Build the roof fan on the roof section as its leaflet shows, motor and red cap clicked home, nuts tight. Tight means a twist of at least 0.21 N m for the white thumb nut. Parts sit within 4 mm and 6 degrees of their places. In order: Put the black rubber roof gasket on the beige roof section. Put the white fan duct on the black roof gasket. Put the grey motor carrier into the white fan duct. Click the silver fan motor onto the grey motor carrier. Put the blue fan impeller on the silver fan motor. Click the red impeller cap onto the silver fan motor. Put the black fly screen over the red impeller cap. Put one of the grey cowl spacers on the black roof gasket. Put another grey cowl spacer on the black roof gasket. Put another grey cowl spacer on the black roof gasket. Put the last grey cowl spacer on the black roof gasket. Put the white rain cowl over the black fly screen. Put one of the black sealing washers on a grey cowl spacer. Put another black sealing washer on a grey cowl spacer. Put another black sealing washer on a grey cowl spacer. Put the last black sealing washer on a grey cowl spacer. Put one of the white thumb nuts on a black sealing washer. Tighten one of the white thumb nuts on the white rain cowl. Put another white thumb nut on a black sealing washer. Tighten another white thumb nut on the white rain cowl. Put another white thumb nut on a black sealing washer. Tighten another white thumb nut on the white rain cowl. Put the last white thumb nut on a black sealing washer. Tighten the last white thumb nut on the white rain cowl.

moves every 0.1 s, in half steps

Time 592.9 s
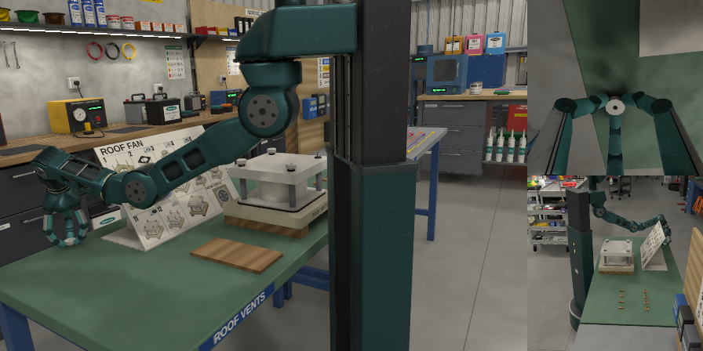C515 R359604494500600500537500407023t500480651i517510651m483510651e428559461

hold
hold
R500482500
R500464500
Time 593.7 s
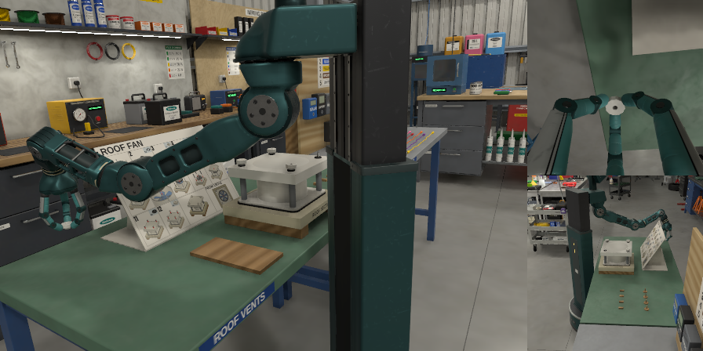C515 R359592494500600500537500407023t500480651i517510651m483510651e425555462

R500482500
hold
hold
R500500500
R500496500
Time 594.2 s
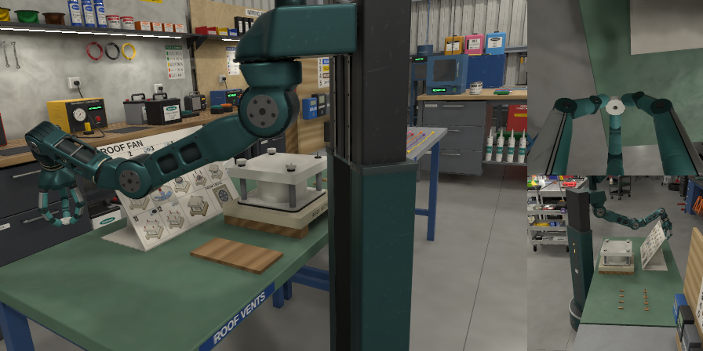C515 R359588494500600500537500407023t500480651i517510651m483510651e425553462

R500488500e500490500
R500478500e500480500
R500470500e500470500
R500464500e500464500
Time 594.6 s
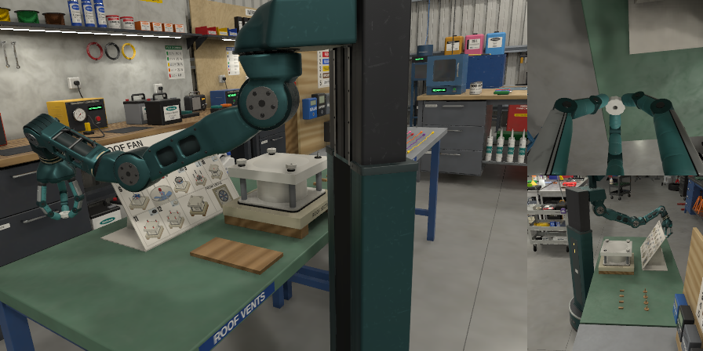C515 R359583494500600500537500407023t500480651i517510651m483510651e425549462

R500456500e500460500
R500454498e500460500
R500456500e500460500
R500460500e500462500
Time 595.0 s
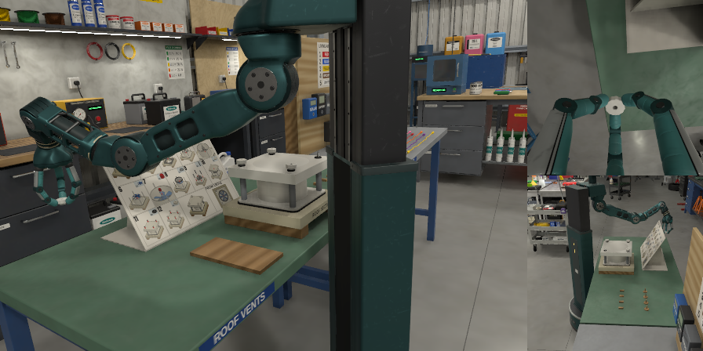C515 R359573494500600500537500407023t500480651i517510651m483510651e424540462

R500464500e500464500
R500464500e500464500
R500464500e500464500
R500464500e500464500
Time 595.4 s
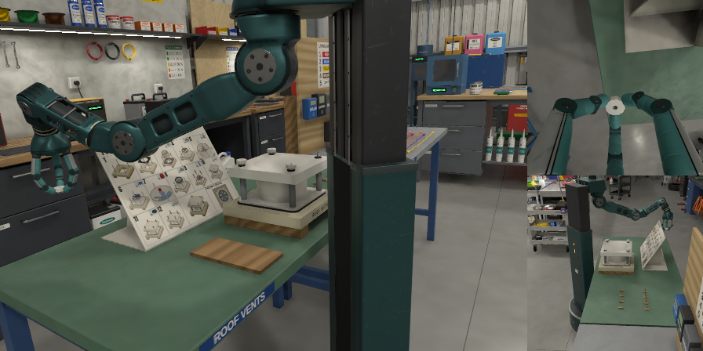C515 R359565494500600500537500407023t500480651i517510651m483510651e424532462

R500464500e500464500
R500464500e500464500
R500468500e502466500
R500466500e502466500
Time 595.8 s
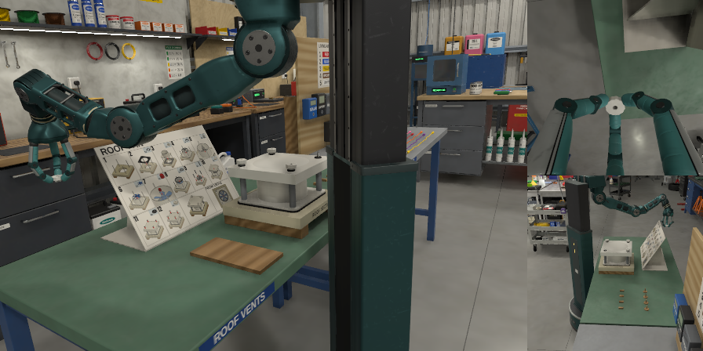C515 R359557494500600500537500407023t500480651i517510651m483510651e424524462

R500464500e500464500
R500462500e500464500
R500466500e502466500
R500466500e502466500
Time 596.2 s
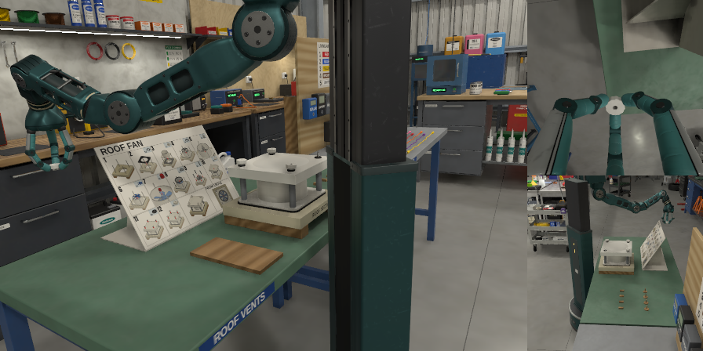C515 R359550494500600500537500407023t500480651i517510651m483510651e424517462

R500464500e500464500
R500462500e500464500
R500466500e502466500
R500464500e502464500
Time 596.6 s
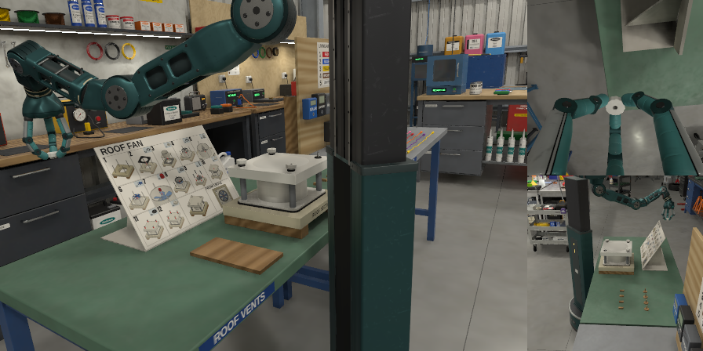C515 R359542494500600500537500407023t500480651i517510651m483510651e424509462

R500464498e502464500
R500462498e500464500
R500464500e500466500
R500466500e502466500
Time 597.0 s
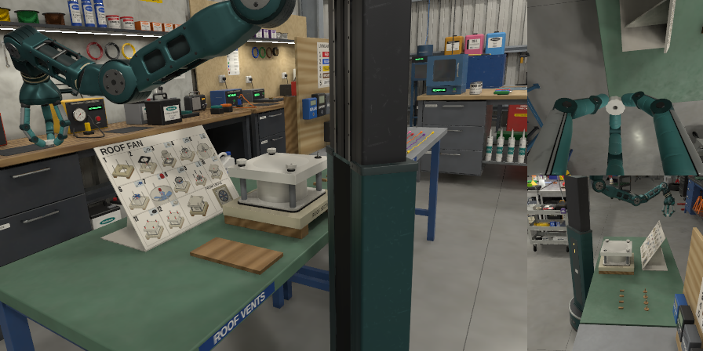C515 R359534494500600500537500407023t500480651i517510651m483510651e424501462

R500462500e502462500
R500460500e500460500
R500462500e500462500
R500464500t500525486i470482478m530481478e502464500
